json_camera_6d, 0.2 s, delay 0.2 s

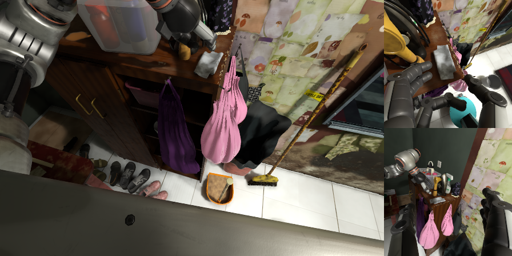R 307 -134 148, -55 -61 57, 77 -63 7, 126, tips 0 -75 145, 23 74 147, 0 74 147, -23 74 147. L 16 -226 419, 41 3 91, 76 55 -36, 63, tips 0 41 145, 23 -39 146, 0 -39 146, -23 23 105. Base. Camera 1553, 0 -54 -84
{"right": {"position": [0.307, -0.134, 0.148], "rotation": [-0.314, -0.481, -0.819, 0.774, -0.629, 0.073], "gripper": 0.126, "thumb": [0.000, -0.075, 0.145], "index": [0.023, 0.074, 0.147], "middle": [0.000, 0.074, 0.147], "ring": [-0.023, 0.074, 0.147]}, "left": {"position": [0.016, -0.226, 0.419], "rotation": [0.505, -0.838, -0.207, 0.757, 0.545, -0.360], "gripper": 0.063, "thumb": [0.000, 0.041, 0.145], "index": [0.023, -0.039, 0.146], "middle": [0.000, -0.039, 0.146], "ring": [-0.023, 0.023, 0.105]}, "base": [0.000, 0.000, 0.000]}

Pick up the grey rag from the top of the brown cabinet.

{"right": {"position": [0.307, -0.134, 0.148], "rotation": [-0.313, -0.480, -0.819, 0.773, -0.630, 0.074], "gripper": 0.126, "thumb": [0.000, -0.075, 0.145], "index": [0.023, 0.074, 0.147], "middle": [0.000, 0.074, 0.147], "ring": [-0.023, 0.074, 0.147]}, "left": {"position": [0.053, -0.220, 0.484], "rotation": [0.386, -0.922, -0.033, 0.890, 0.382, -0.250], "gripper": 0.063, "thumb": [0.000, 0.041, 0.144], "index": [0.023, -0.039, 0.146], "middle": [0.000, -0.039, 0.146], "ring": [-0.023, 0.022, 0.097]}, "base": [0.000, 0.000, 0.000]}
